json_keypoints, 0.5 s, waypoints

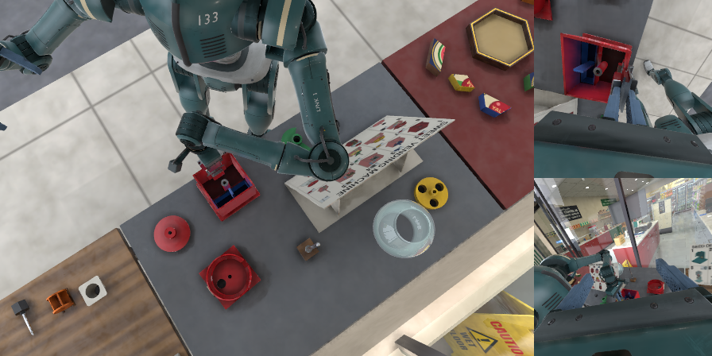R 390 -219 538, 20 98 -7, 98 -21 -8, 110. L 323 72 191, -1 0 -100, -63 -77 0, 12. Base. Camera 567 305 1145, -23 -6 -97, -26 97 0
{"right": {"points": [366.2, -336.5, 545.9, 326.9, -205.9, 542.6, 453.7, -232.7, 532.5]}, "left": {"points": [323.3, 71.4, 311.0, 312.3, 59.0, 191.0, 332.9, 84.1, 190.9]}, "base": [0.0, 0.0, 0.000]}

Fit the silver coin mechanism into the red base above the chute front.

{"right": {"points": [365.7, -336.7, 546.2, 326.5, -206.0, 542.8, 453.3, -232.8, 532.8]}, "left": {"points": [323.3, 71.2, 305.0, 316.3, 63.8, 185.0, 329.0, 79.2, 185.0]}}
